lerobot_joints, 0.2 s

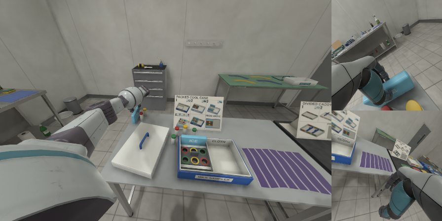R joints 86 102 -82 139 55 -52 51, 460 -424 232, 1 0 -100, 100 0 1, 60, tips 22 18 153, 30 98 155, 6 98 155. L joints 74 55 -53 43 35 -95 107, 667 854 94, 0 0 -100, 55 -84 0, 24, tips 22 -33 153, 30 -78 154, 6 -78 154. Torso joints 524. Base. Head 39 34. Camera 151 56 698, 65 52 -56, 63 -78 0
{"right_j1.pos": 85.6, "right_j2.pos": 101.7, "right_j3.pos": -82.0, "right_j4.pos": 139.1, "right_j5.pos": 54.8, "right_j6.pos": -51.6, "right_j7.pos": 50.9, "right_grip.pos": 51, "right_thumb_x.pos": 21.7, "right_thumb_y.pos": 17.7, "right_thumb_z.pos": 153.5, "right_index_x.pos": 29.7, "right_index_y.pos": 98.4, "right_index_z.pos": 154.9, "right_middle_x.pos": 5.9, "right_middle_y.pos": 98.2, "right_middle_z.pos": 154.5, "left_j1.pos": 74.3, "left_j2.pos": 54.9, "left_j3.pos": -53.0, "left_j4.pos": 43.0, "left_j5.pos": 35.3, "left_j6.pos": -94.7, "left_j7.pos": 107.2, "left_grip.pos": 20, "left_thumb_x.pos": 22.0, "left_thumb_y.pos": -33.4, "left_thumb_z.pos": 152.8, "left_index_x.pos": 30.0, "left_index_y.pos": -77.6, "left_index_z.pos": 154.2, "left_middle_x.pos": 6.1, "left_middle_y.pos": -78.2, "left_middle_z.pos": 154.2, "t1.pos": 524.4, "forward.pos": 0.0, "left.pos": 0.0, "turn_left.pos": 0.0, "pan.pos": 38.9, "tilt.pos": 33.8}

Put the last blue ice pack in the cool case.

{"right_j1.pos": 85.6, "right_j2.pos": 101.8, "right_j3.pos": -82.0, "right_j4.pos": 139.1, "right_j5.pos": 54.9, "right_j6.pos": -51.4, "right_j7.pos": 50.9, "right_grip.pos": 50, "right_thumb_x.pos": 21.7, "right_thumb_y.pos": 17.9, "right_thumb_z.pos": 153.4, "right_index_x.pos": 29.7, "right_index_y.pos": 98.7, "right_index_z.pos": 154.9, "right_middle_x.pos": 5.9, "right_middle_y.pos": 98.5, "right_middle_z.pos": 154.5, "left_j1.pos": 74.7, "left_j2.pos": 55.7, "left_j3.pos": -52.7, "left_j4.pos": 44.5, "left_j5.pos": 35.3, "left_j6.pos": -96.0, "left_j7.pos": 107.1, "left_grip.pos": 8, "left_thumb_x.pos": 24.8, "left_thumb_y.pos": -63.0, "left_thumb_z.pos": 143.2, "left_index_x.pos": 29.6, "left_index_y.pos": -58.4, "left_index_z.pos": 147.8, "left_middle_x.pos": 6.6, "left_middle_y.pos": -66.7, "left_middle_z.pos": 150.5, "t1.pos": 524.5, "forward.pos": -0.2, "left.pos": 0.0, "turn_left.pos": 0.0, "pan.pos": 38.9, "tilt.pos": 33.8}
